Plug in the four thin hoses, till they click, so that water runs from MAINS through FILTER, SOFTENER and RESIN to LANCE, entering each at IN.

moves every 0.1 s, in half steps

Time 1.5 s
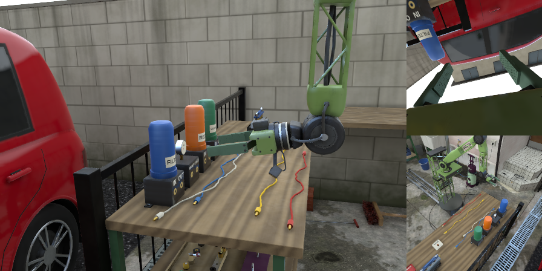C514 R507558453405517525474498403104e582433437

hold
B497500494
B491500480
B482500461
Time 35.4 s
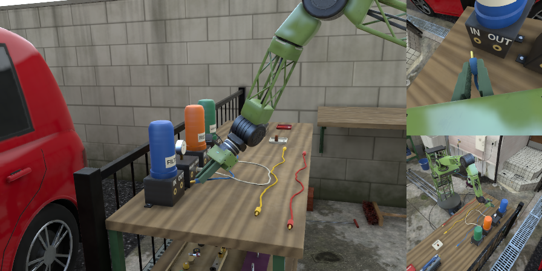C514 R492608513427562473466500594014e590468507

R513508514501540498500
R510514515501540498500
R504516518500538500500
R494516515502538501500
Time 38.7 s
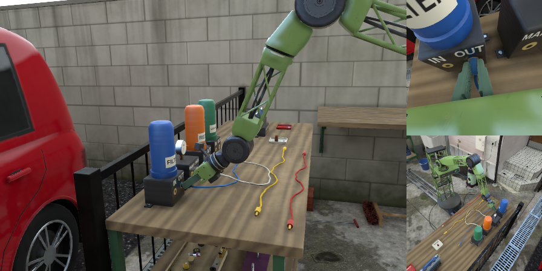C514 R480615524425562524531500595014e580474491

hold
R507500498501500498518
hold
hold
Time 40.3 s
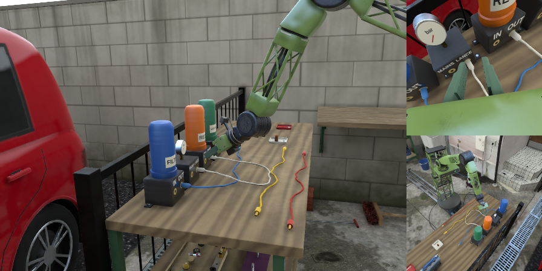C514 R504600565439559553566500575032e593462506

R545494613502536501500
R543496613502536501500
R543498613502534501500
R541500612502534501500
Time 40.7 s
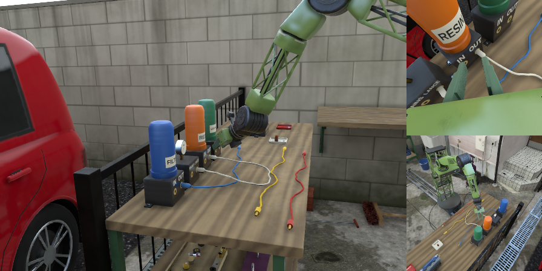C514 R513599590454558567583500556032e596464515

R542502615502536501500
R541502612500536500500
R541502610500534500500
R542506608500534500500
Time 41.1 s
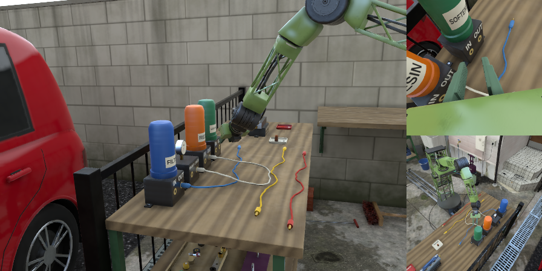C514 R521599611470558576593500536032e598471525

R542508608498534499500
R542508608498534499500
R544512607498534499500
R542516606498534499500
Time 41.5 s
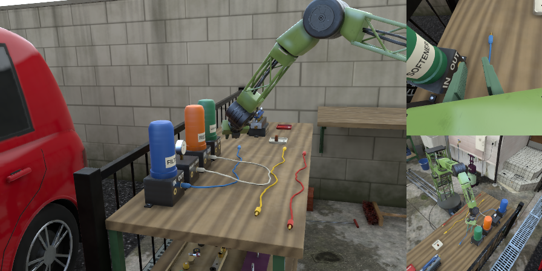C514 R531602637493560580600500508032e601481536

R543518604496532499500
R543520602496530499500
R539526593498524501500
R534534581498516501500
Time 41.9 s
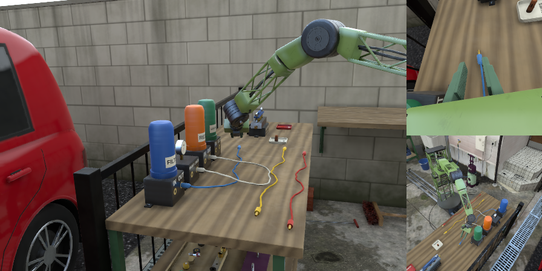C514 R540607659509562578599500488032e603496548

R524536558500508500500
R514534535
R504522516
R501506504500500500500
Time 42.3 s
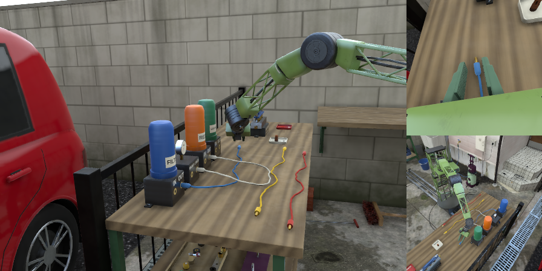C514 R543613665511562578599500486032e605506553

hold
hold
hold
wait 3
R500520506500504500500
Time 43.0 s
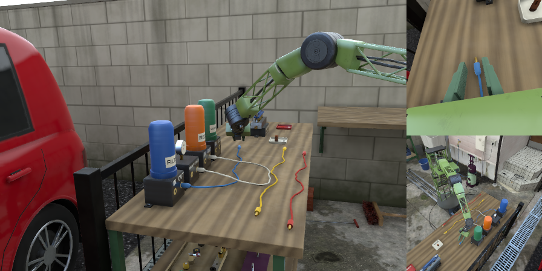C514 R543613665511562577599500486032e605506553

R501540511500506500500
R501550511500504500500
R502538507500502500493
R501526504
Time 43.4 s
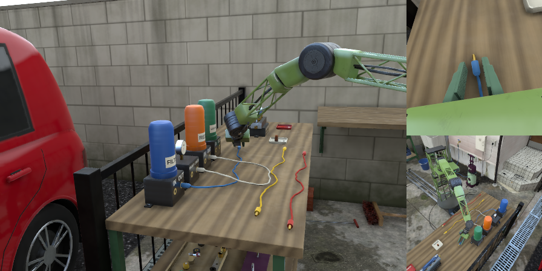C514 R543621667514562577598500483032e604515555

R499522502
hold
hold
R500502500
R500502500500500500475
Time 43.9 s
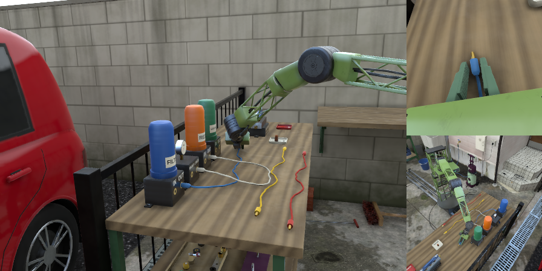C514 R543624667514562577598500482025e604517555

hold
hold
hold
hold
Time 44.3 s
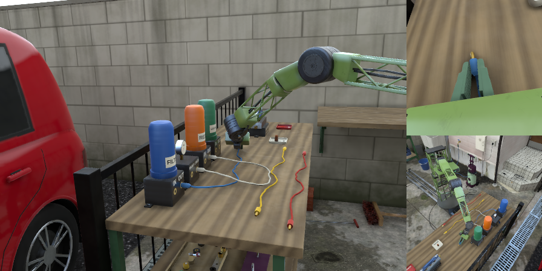C514 R543624667514562577598500482015e604517555

hold
hold
hold
hold
hold
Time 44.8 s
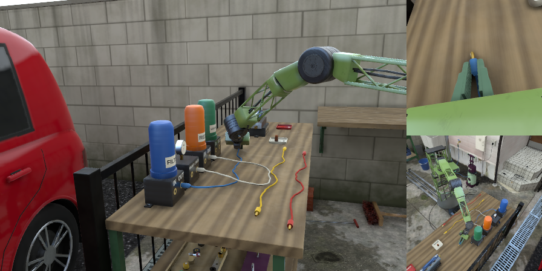C514 R543624667514562577598500482014e604517555

R498472499502498501500
R499444498502492501500
R496430491504480501500
R493438486504470499500
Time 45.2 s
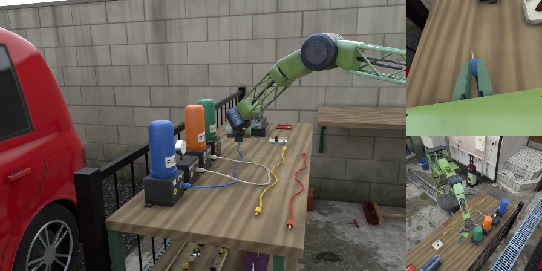C514 R542613666505560580600500493014e605507554

R491446479504464499500
R489452472504462501500
R488460466502464501500
R485468461502464501500
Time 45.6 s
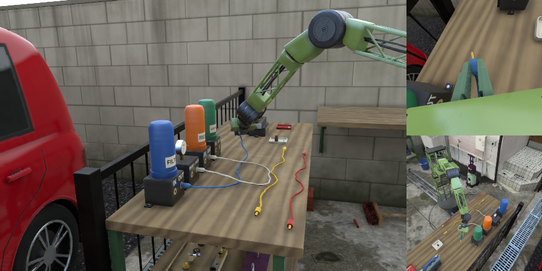C514 R540604661486558580599500517014e610489552

R487476457502466501500
R487482457500466500500
R487488455500468500500
R487490455500468500500
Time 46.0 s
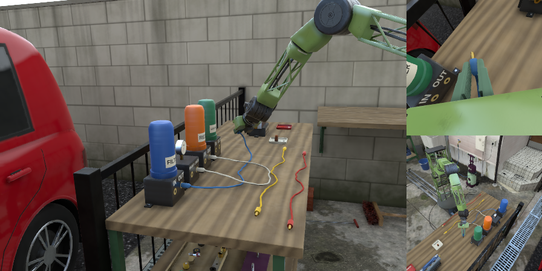C514 R537600650465557574590500543014e614478550

R485494455500468500500
R487498455500470500500
R487502455500470500500
R485506455498468499500
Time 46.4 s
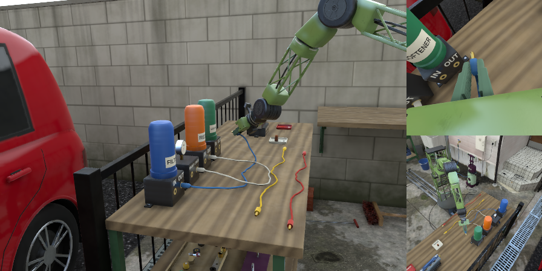C514 R534600640449557564578500562014e617473550

R487510455498468499500
R488514453498468499500
R488522453499466498500
R489526456499464498500
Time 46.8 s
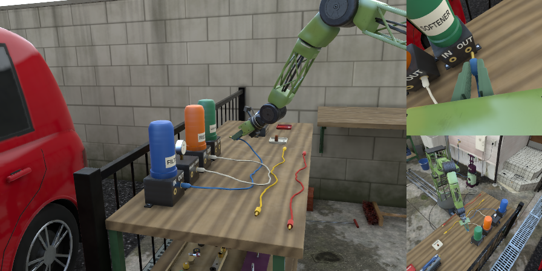C514 R531603630436559550561500579014e619472551

R487530457499462498500
R480536459497462497500
R469540467497464497500
R460540479499468496500
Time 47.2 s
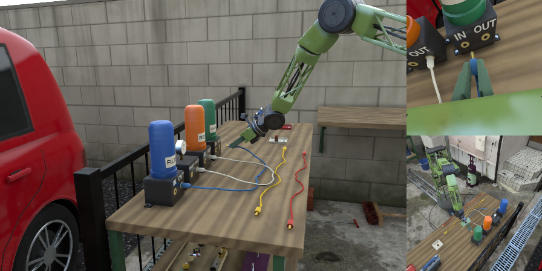C514 R526611622427561530538500592014e619477555

R456532493499478496500
R458522501499488498500
R474510504
R491504502
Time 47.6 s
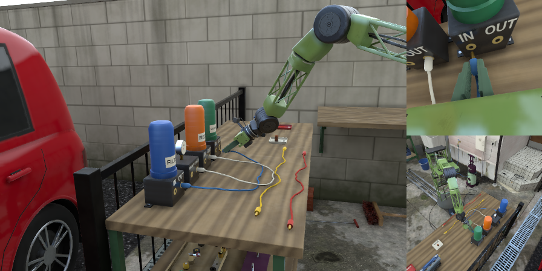C514 R519615622426562524531500595014e616484556

hold
hold
R491500502
R482500506
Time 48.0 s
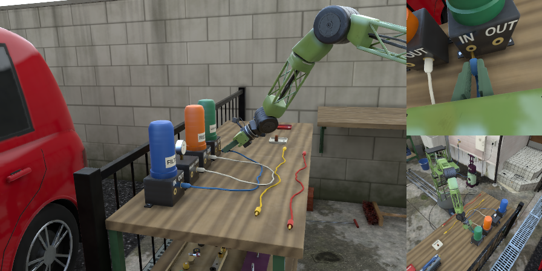C514 R518615623426562524531500595014e616485556

R480502505
R482500506
R484498506
R480500507
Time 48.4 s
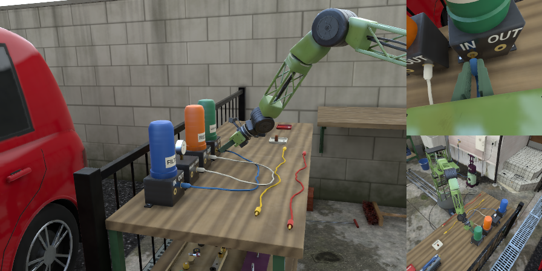C514 R515615624426562524531500595014e615487556

R477500508501500502500
R473502509
R475500510501500504500
R470502511
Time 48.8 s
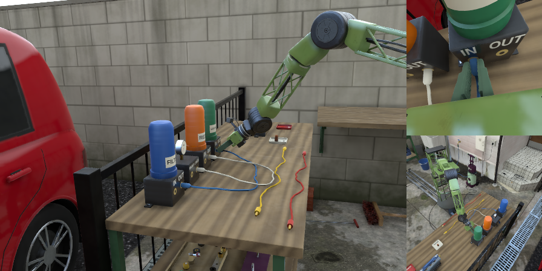C514 R512615625425562524530500595014e614489556

R475500510
hold
hold
R486500507
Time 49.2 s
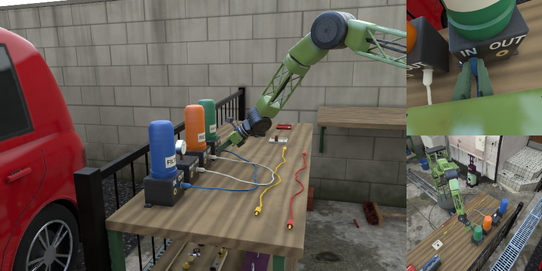C514 R512615625426563524531500595014e614490556

R495500503
R502500501501500502500
R505500497
R505500495
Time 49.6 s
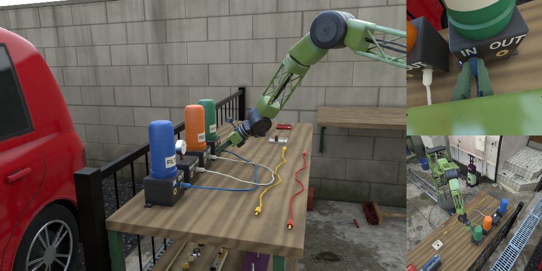C514 R512615625425562525531500595014e613489556

R505500495
hold
hold
R507500496500500500518
hold
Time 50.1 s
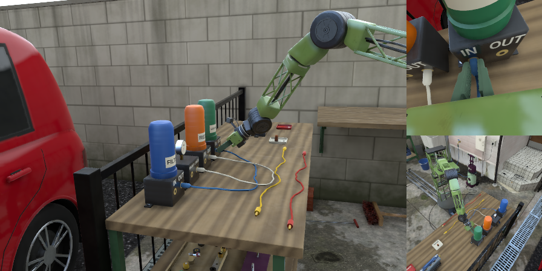C514 R512615625425562525531500595015e613489556

hold
R502500501
hold
hold
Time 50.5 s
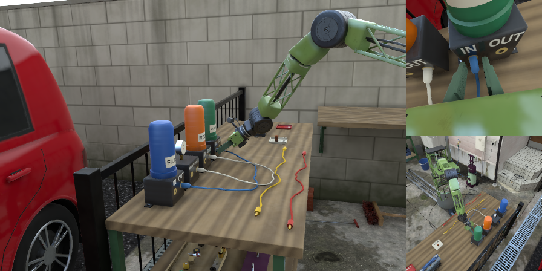C514 R513615624425562525531500595032e614488556

R508488500
R523464498500502500500
R539448502499510502500
R547450508501522504500
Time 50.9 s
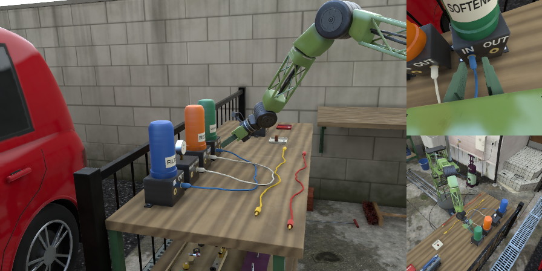C514 R519607625426561529536500593032e617481555

R550464513501528504500
R552474516501530502500
R553478520502532501500
R554486523502534501500
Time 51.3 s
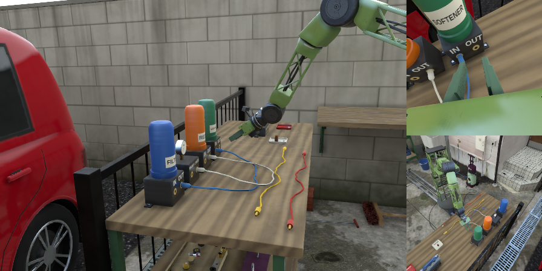C514 R531602629433559546557500582032e620471552

R556488523501536502500
R560490524502538501500
R562492525502538501500
R563492527500538500500
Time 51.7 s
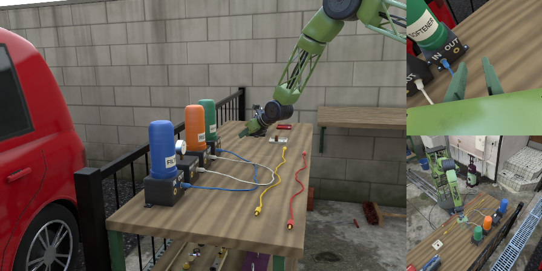C514 R544600634448558563577500564032e621467550

R567496528500540500500
R568498526500540500500
R566500526500540500500
R567500528500540500500
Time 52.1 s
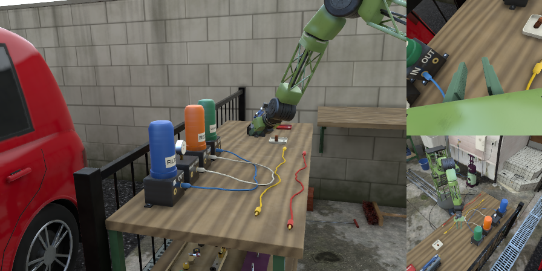C514 R556599639465558574590501543032e622464549

R568502526501540498500
R568504524501540498500
R566508524498540499500
R566510524498540499500
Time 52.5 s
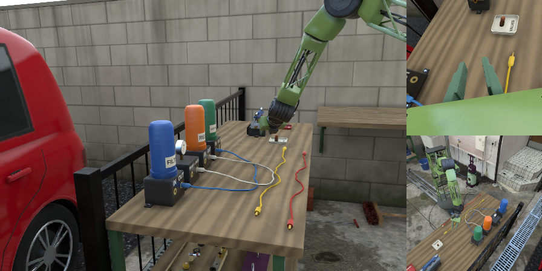C514 R573600645491559580599500511032e622465550

R566512524498540499500
R564514523496540499500
R564518523496540501500
R565524521498538501500
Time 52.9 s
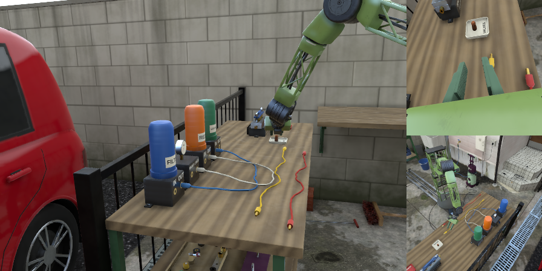C514 R587604649514561578598501482032e623468553

R565534519496534501500
R555540519496526499500
R536542514498514499500
R515534504
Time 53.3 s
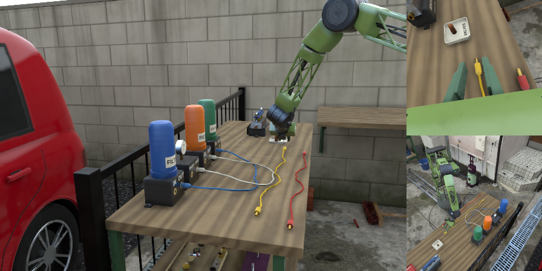C514 R597612653526563574594500467032e624475558

R506516502500502500500
hold
hold
hold
R500518506
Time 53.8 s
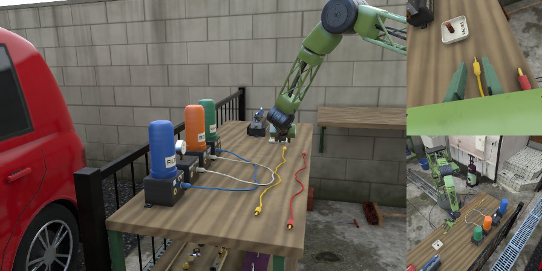C514 R597613653526563573594500466032e623477559

R503538511500502500500
R503548511500504500500
R503540505500502500493
R501526502
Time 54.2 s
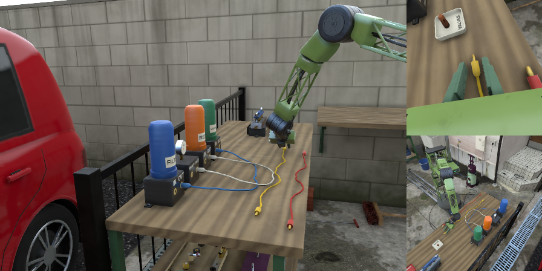C514 R598621655527563573594500465032e622485562

R501520502
R500510500
hold
hold
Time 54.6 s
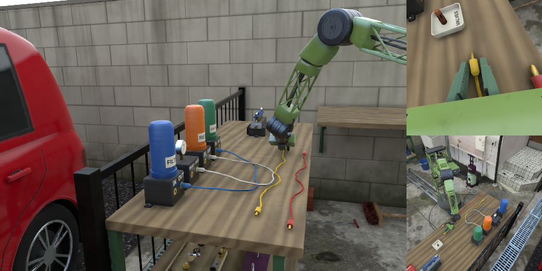C514 R598624655527563573594500465025e622487562

R500502500500500500490
R500502500500500500490
R500502500500500500490
R500500500500500500484
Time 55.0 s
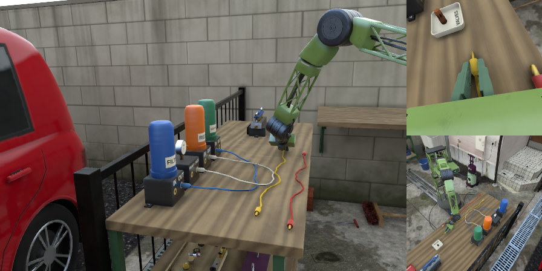C514 R598624655527562573594500465015e622487562

hold
hold
hold
hold
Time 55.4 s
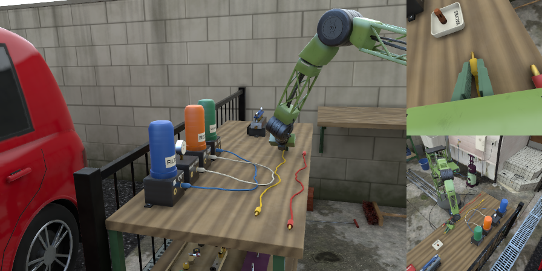C514 R598624655527562573594500465014e622487562

hold
hold
R496470499500498500500
R492440498502494501500
R483426495502480501500
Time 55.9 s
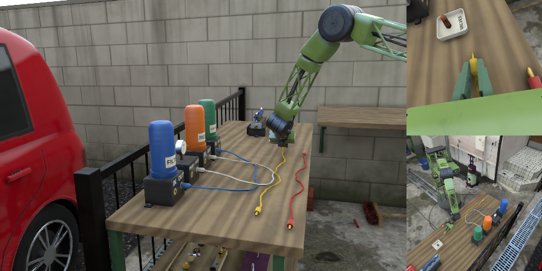C514 R597618655526562574594500467014e623482561

R472434495504468499500
R463442490505464497500
R452452487504462499500
R446466486504460501500
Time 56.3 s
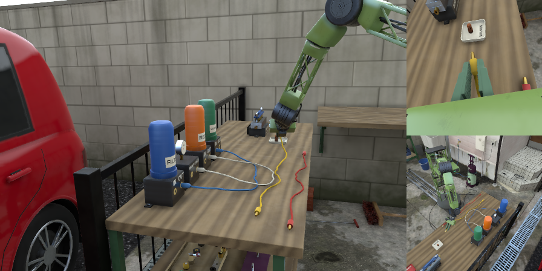C514 R589605653507559580600500492014e626470556

R442472485504460501500
R439478480502460501500
R437482481502460501500
R437488479502460501500
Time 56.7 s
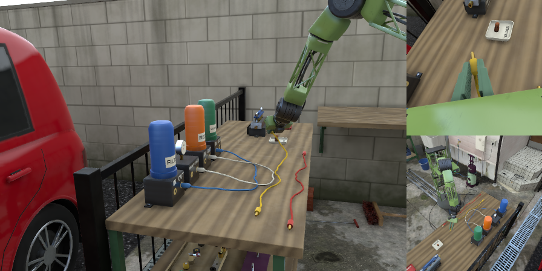C514 R578600649486558580598500518014e627464554

R435494479500460500500
R433496478499460502500
R433500478499460502500
R435506479500460500500
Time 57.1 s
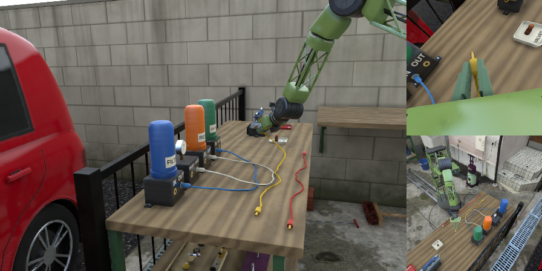C514 R562599644460557572587500549014e628464554

R435512479498460499500
R438516477498460499500
R440520478498460499500
R444524479498462499500
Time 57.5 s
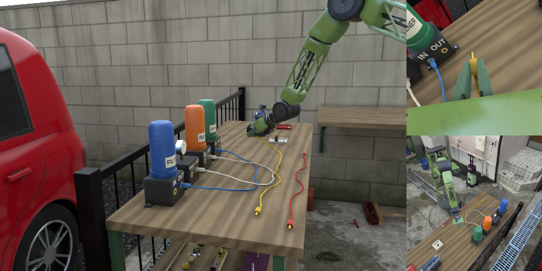C514 R549602639442558557569499572014e627468556

R447526482498464499500
R448530484498464499500
R450530487497464497500
R449530491497466497500
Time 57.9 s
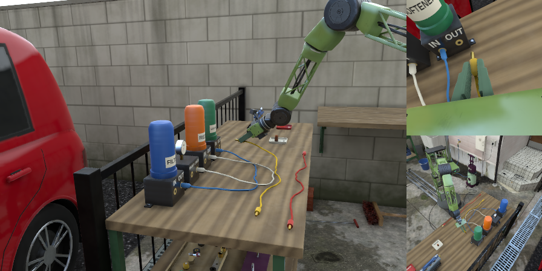C514 R538608635430560538548500588014e626476560

R444530493499468498500
R444530500499474498500
R449524505499484498500
R461516506
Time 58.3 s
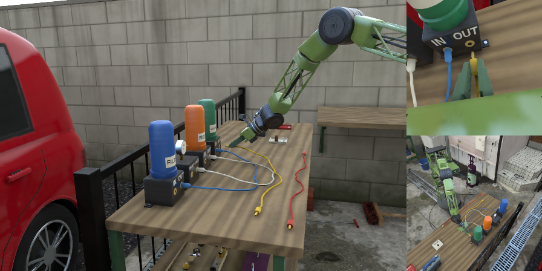C514 R527614635426562525532500595014e623487563

R481508503
hold
hold
hold
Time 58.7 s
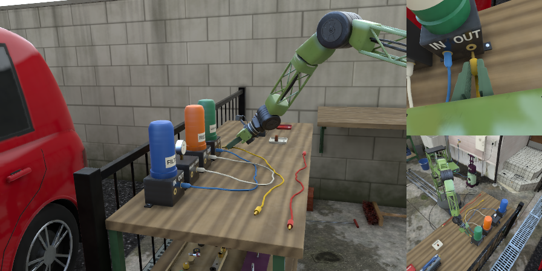C514 R524615636426562524531500595014e621489563

hold
R491498504
R484498506
R482500506
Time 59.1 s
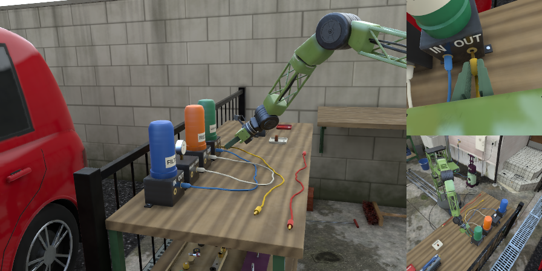C514 R522615636426562524531500595014e621490563

R484500506
R482500506
R480500505
R478500506
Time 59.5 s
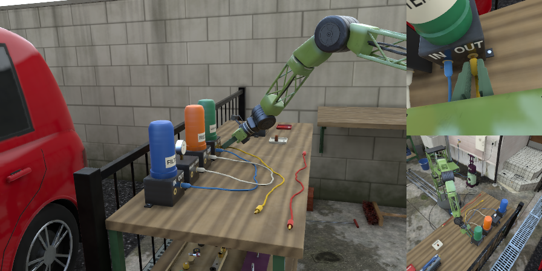C514 R518615637426563524531500595014e619492563

R475500510501500502500
R475500510
R470500511503500505500
hold
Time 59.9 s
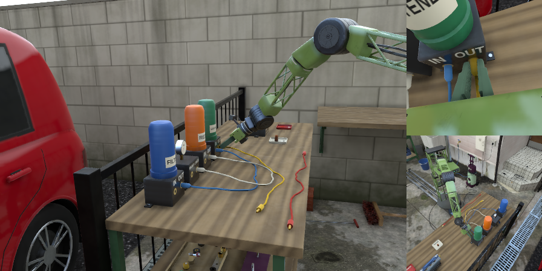C514 R516615638426563524530500595014e619494563

R477500508
hold
hold
R486500505
R495500503501500502500
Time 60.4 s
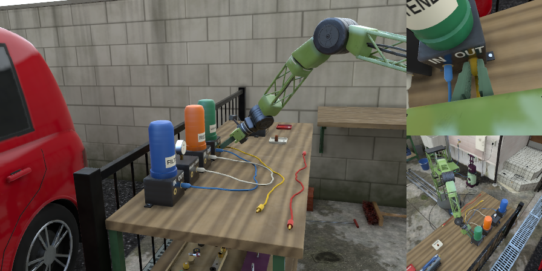C514 R516615638426563524531500595014e618494562

R502500501
R505500497500500500500
R505500495
hold
